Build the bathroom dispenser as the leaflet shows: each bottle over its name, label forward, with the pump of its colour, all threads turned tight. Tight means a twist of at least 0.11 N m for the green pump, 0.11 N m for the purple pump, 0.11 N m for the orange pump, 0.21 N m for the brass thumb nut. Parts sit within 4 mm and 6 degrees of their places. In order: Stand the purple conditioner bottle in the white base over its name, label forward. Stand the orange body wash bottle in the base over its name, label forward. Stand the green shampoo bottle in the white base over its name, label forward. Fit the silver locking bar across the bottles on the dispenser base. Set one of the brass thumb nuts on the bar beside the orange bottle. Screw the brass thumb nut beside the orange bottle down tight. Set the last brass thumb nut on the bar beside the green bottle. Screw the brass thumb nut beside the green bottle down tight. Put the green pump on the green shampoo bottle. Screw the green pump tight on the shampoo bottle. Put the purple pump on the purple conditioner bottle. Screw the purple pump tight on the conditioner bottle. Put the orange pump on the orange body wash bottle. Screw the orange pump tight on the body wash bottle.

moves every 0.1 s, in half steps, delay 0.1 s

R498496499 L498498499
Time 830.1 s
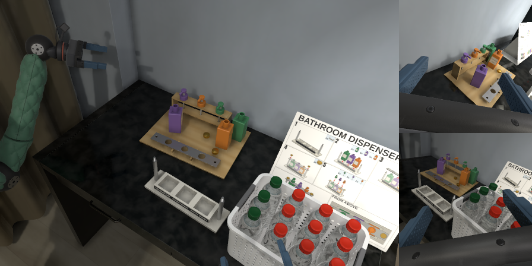C545 R534649316497521598589457512110e467731214 L422650494595524518519499402110e325735420

R498494499 L497496501
R496488500e503492503 L496490500e502492501
R496480500e501484503 L496480500e503484499
R496472498e501474503 L496472500e503474499
R498466499e501468503 L498468499e503468499
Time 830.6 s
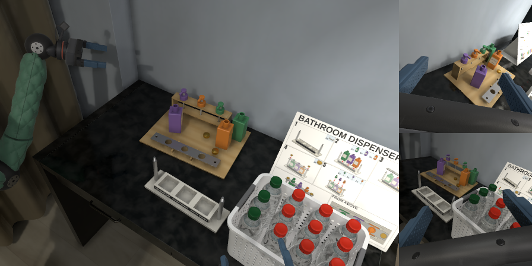C545 R534647316497521598589457512110e468730214 L422648494595524518519499402110e325733420

R498458499e503460503 L498460499e503460499
R497452501e505454502 L498452499e504454502
R496446500e508452501 L496446500e507452505
R496442498e513450501 L496442500e508450508
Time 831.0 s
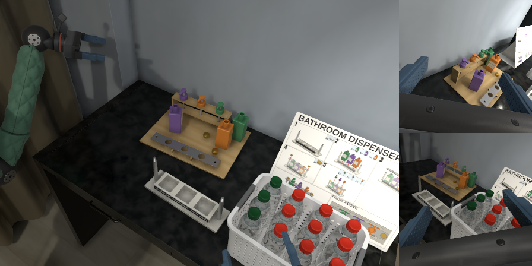C545 R534639316497521598589457512110e468722214 L422640494595524518519499402110e325725420

R498446499e508452501 L496448500e505452504
R498454499e503456503 L498456499e503458499
R496456500e501458503 L498458499e503458499
R496454500e503456503 L497454501e504456502
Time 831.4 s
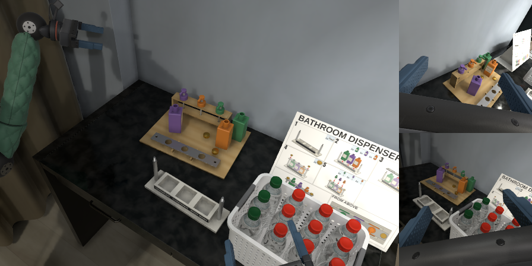C545 R534629316497521598589457512110e469712213 L422630494595524518519499402110e326716421

R496454500e504456502 L496454500e504456502
R498454499e503456503 L496454500e503456499
R498454499e503456503 L496456498e503456499
R496452498e505456502 L496454498e504456502
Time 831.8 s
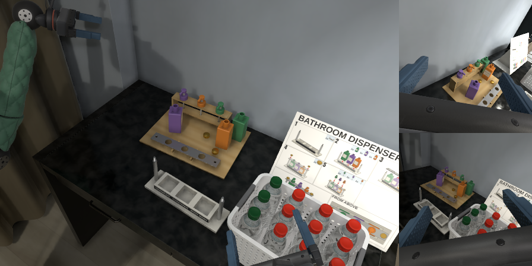C545 R534620316497521598589457512110e468703213 L422620494595524518519499402110e326706421

R496452500e505456502 L496454500e505458502
R496454500e505458504 L497456501e504458500
R496456500e503458503 L497458501e503458499
R496456498e501458503 L496456498e503458499
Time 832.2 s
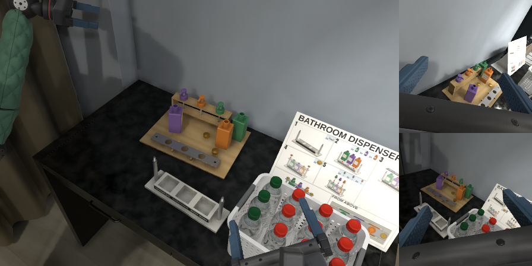C545 R534611316497521598589457512110e469694213 L422612494595524518519499402110e326698421

R498454499e504456502 L496454498e504456502
R498454499e505456504 L496454498e504456500
R496454500e503456503 L497456501e504456500
R496454500e503456503 L496456500e504456500
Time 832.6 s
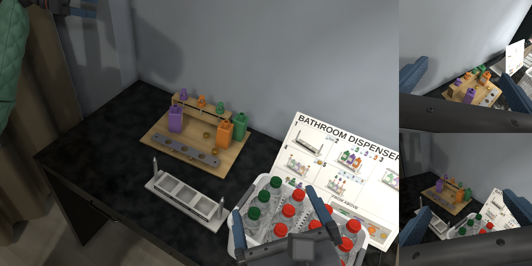C545 R534602316497521598589457512110e469685213 L422602494595524518519499402110e326689421

R496452500e505454502 L496454500e504456502
R496454498e505456504 L496454500e504456502
R496458498e503458503 L498458499e504458502
R498454499e505456504 L498454499e504456502
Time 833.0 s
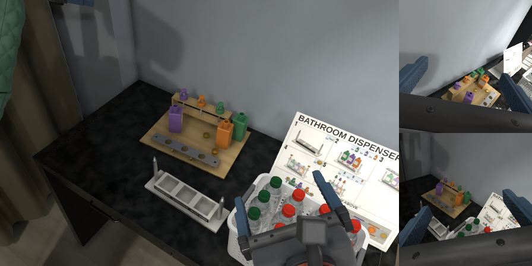C545 R534593316497521598589457512110e468676213 L422594494595524518519499402110e326680421

R497454501e505454504 L496454500e504456500
R496454500e505456504 L496456500e504456500
R496452500e505456502 L496454500e504456500
R496454498e505456504 L496456500e504456500
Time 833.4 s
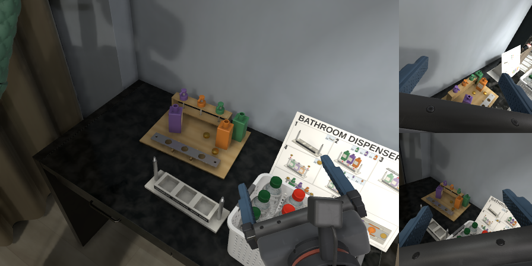C545 R534584316497521598589457512110e468667213 L422585494595524518519499402110e326671421

R496454498e505456504 L496454500e504456502
R496454500e505456504 L496454498e504456502
R496456500e503456503 L496456498e504458500
R496460498e500458504 L496462500e503460497
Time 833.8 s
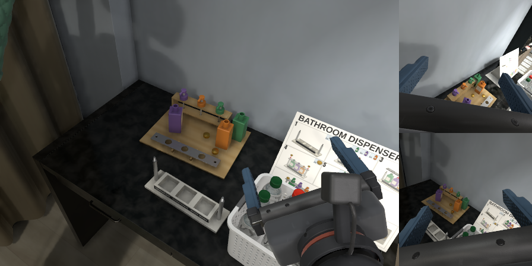C545 R534575316497521598589457512110e468658213 L422575494595524518519499402110e325662421

R496466498e496462505 L496468500e501462494
R496474500e500472504 L496476500e502472496
R496484500e505484504 L496486498e504484500
hold
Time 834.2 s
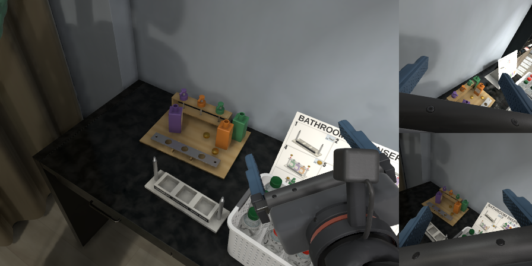C545 R534569316497521598589457512110e467651213 L422569494595524518519499402110e325654420

L497496501
hold
hold
hold
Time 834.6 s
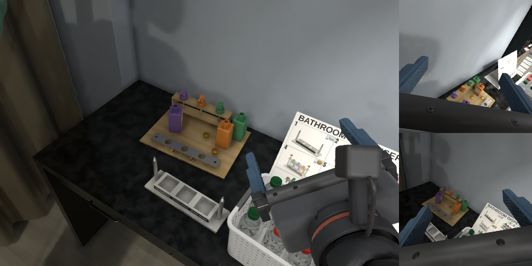C545 R534568316497521598589457512110e467650213 L422569494595524518519499402110e325654420

hold
B504500500
B510500500
B516500500
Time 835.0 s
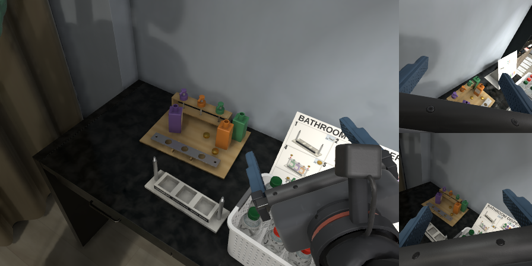C545 R534568316497521598589457512110e467650214 L422568494595524518519499402110e325654421

B522500500
B528500500
B533500500
B535500500
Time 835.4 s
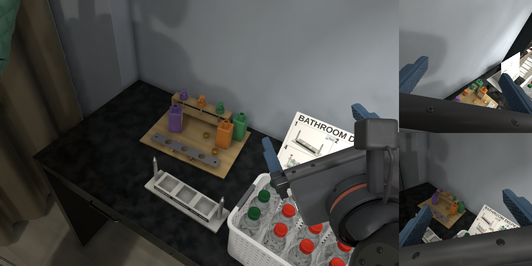C545 R541568325497521598589457512110e474650221 L430569503595524518519499402110e332654427

B538500500
B539500500
B538500501
L496496498 B536500501
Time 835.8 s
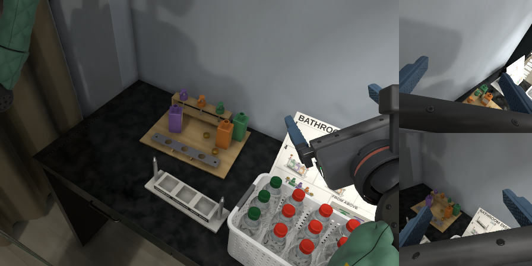C545 R552568336497521598589457512110e484650232 L440569514595524518519499402110e342654439

B533500500
B529500500
B523500500
B517500500
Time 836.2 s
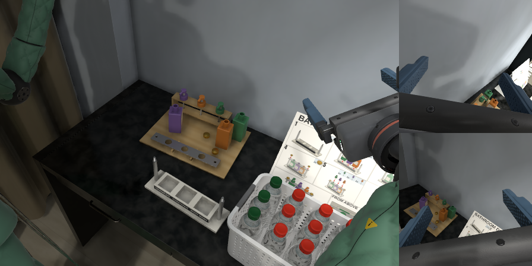C545 R561568346497521598589457512110e493650242 L449569524595524519519499402110e351654449

B511500500
hold
hold
hold
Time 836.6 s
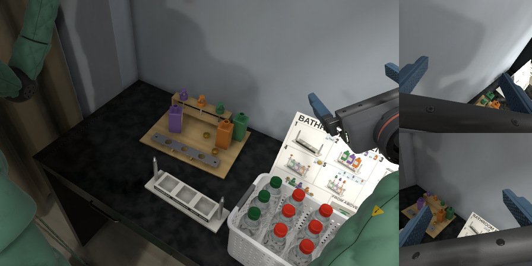C545 R563568349497521598589457512110e496650246 L451569527595524519519499402110e354654453

hold
hold
hold
hold
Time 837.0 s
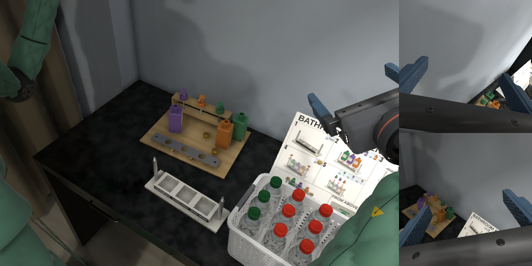C545 R563568349497521598589457512110e496650246 L451569527595524519519499402110e354654453

hold
hold
L503508488502500501470
L514524478507502503500
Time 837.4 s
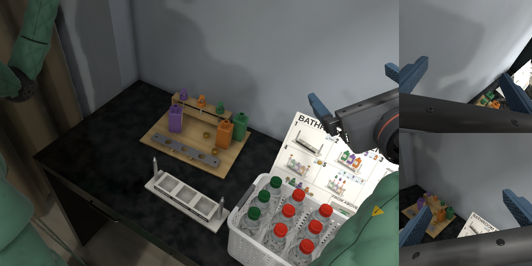C545 R563568349497521598589457512110e496650246 L451569527595524519519499402110e354654453

L526546466523506512500
L535562456541510525500
L534568454561516536500
R496496500 L532568453574524546500
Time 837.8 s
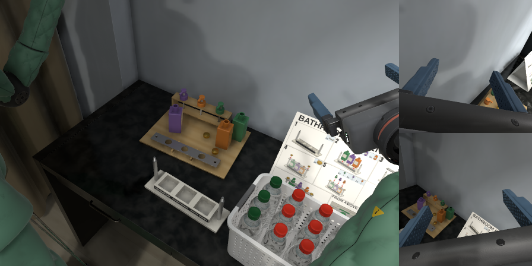C545 R563568349497521598589457512110e496650246 L458579519593532520513522403080e349657450

L528568456580532551500
L528566458579538553500
L527566459575542553500e443440573
L527564459572546554500e458432575
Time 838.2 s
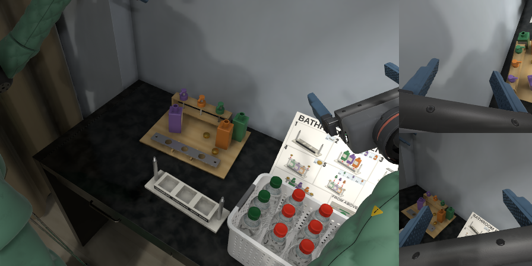C545 R563568349497521598589457512110e496650246 L465594510582552523475570433080e334651459

L527566459569550557500e476430573
L524564460564552557500e493430569
L522564460561556555500e507432564
L522564460558560556500
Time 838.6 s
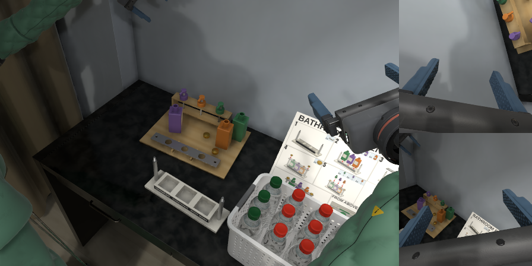C545 R563568349497521598589457512110e496650246 L471609501566570527430571487080e327637474

L523564462553564558500
L523564462548566559500
L521564461543568561500
L519564462539570561500
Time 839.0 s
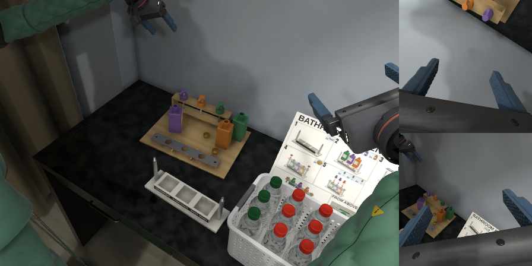C545 R563568349497521598589457512110e496650246 L477623493547583531417530546080e332623485

L519562462535572559500
L521564463530574561500
L521562463523574561500e582454521
L518564464521576562500e585454516
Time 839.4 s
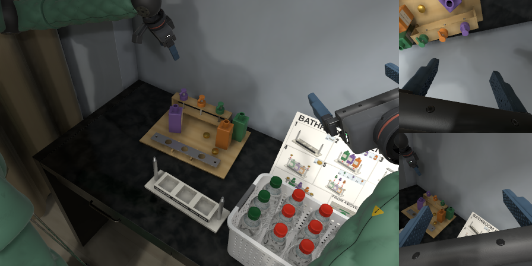C545 R563568349497521598589457512110e496650246 L482638485524591534450482585080e345613491

L517564466515578564500e588460508
L515566465508578565500e593464502
L516564468505576563500
L516568470500578564500
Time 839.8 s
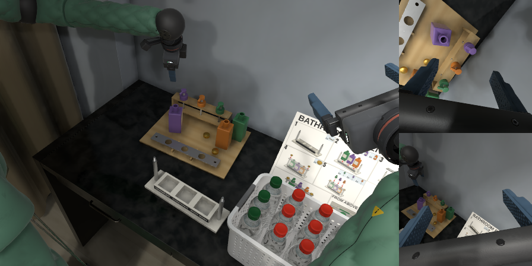C545 R563568349497521598589457512110e496650246 L486652478500593536516464592080e362604494

L513572471493576565500
L511574474490570561500
L509576480490556548500
L503572488492540534500
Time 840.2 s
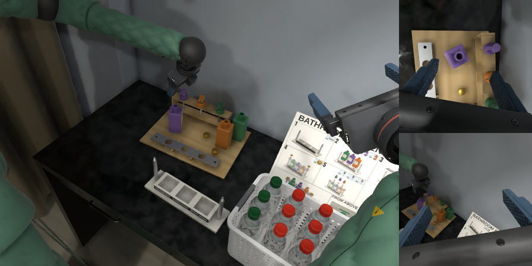C545 R563568349497521598589457512110e496650246 L489668473478590538572488568080e380600491

L496556498495522517500
L494536504497508507500
L494518504499502502500
hold
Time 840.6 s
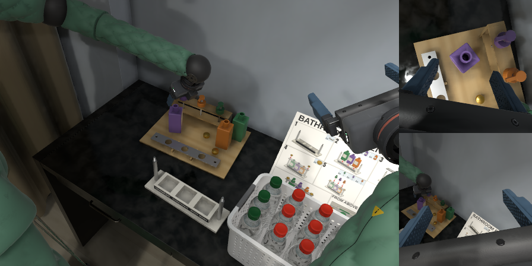C545 R563568349497521598589457512110e496650246 L489679473472588538582501558080e386602488

L498498499
hold
hold
hold
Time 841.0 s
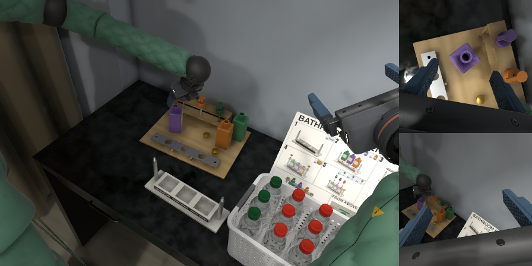C545 R563568349497521598589457512110e496650246 L489680473473588539582500558080e386602487

L496496500
L494494499
hold
hold
hold
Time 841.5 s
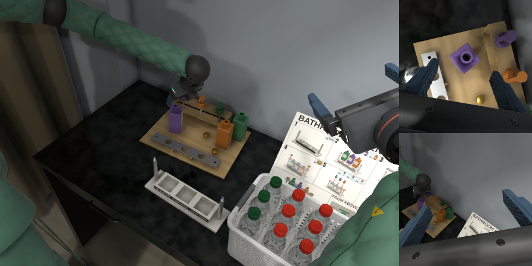C545 R563568349497521598589457512110e496650246 L489679473473588539582500558080e386602488

L496508505500500500464
L491522509
L484540517e501510494
L482548521
L482544521
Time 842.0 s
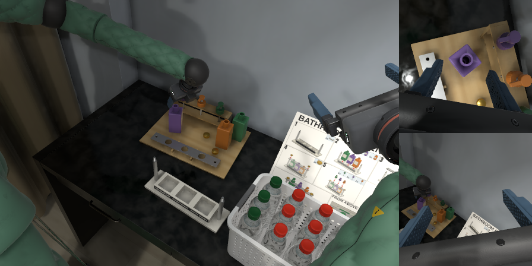C545 R563568349497521598589457512110e496650246 L488684475472588539582500558057e385603487

L485536515
L488526512
L490520509
L493510506
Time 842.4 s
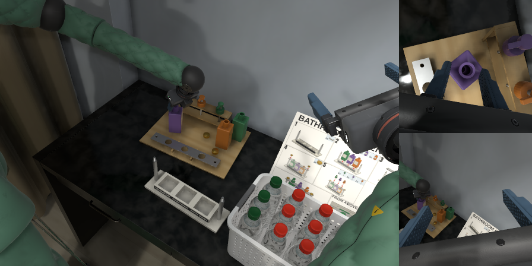C545 R563568349497521598589457512110e496650246 L485693478472588539582500558044e383606487

hold
hold
hold
L500496500
L500498500498500499460
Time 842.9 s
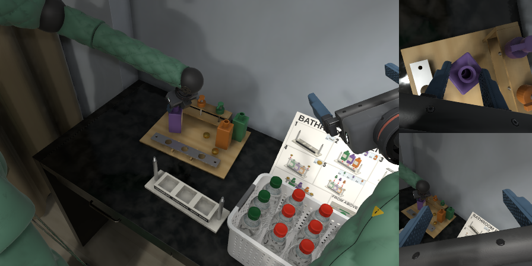C545 R563568349497521598589457512110e496650246 L485695479472588539582500558044e382607487

L500498500499500497460
L497498501501500498460
L497496501500502500470
hold
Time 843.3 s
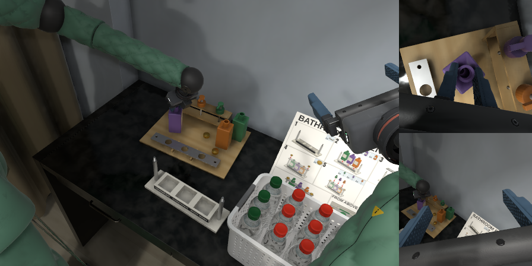C545 R563568349497521598589457512110e496650246 L485695479473588538582500558023e382607487

L498496499500500500500
L496494498
L496480498
L497464497500502500500
L502448481496508500500
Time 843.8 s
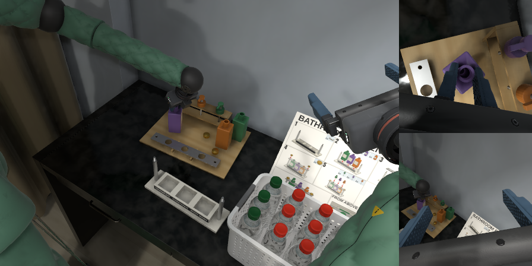C545 R563568349497521598589457512110e496650246 L485694479473588538582500557023e382606487

L504442456491520500500
L512444424483546499500e508474512
L518452396474572499500e508472512
L519464377473590497500e509476509
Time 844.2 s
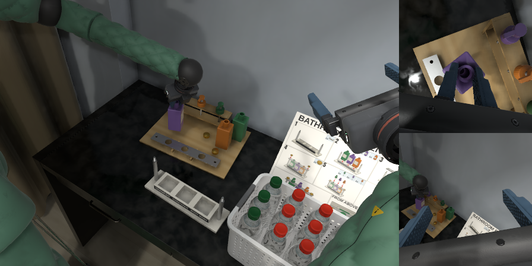C545 R563568349497521598589457512110e496650246 L486683470480591536591504542023e381602490

L522474367476598496500
L521482363482602492500
L522488366488602488500
L521494363496604485500
